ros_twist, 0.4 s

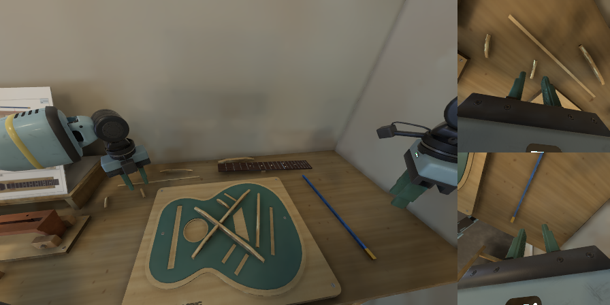R 503 -332 125, 0 0 -100, 88 -47 0, 33. L 511 371 35, 1 0 -100, 72 -69 1, 33. Base. Camera 208 15 410, 81 14 -57, 17 -99 0

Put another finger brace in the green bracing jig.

right_twist: {linear: {x: 0.000, y: 0.000, z: 0.000}, angular: {x: 0.00, y: 0.00, z: 0.00}}
right_gripper: {position: 0.033}
left_twist: {linear: {x: 0.000, y: 0.006, z: -0.018}, angular: {x: 0.00, y: -0.01, z: 0.01}}
left_gripper: {position: 0.033}
cmd_vel: {linear: {x: 0.000, y: 0.000}, angular: {z: 0.000}}
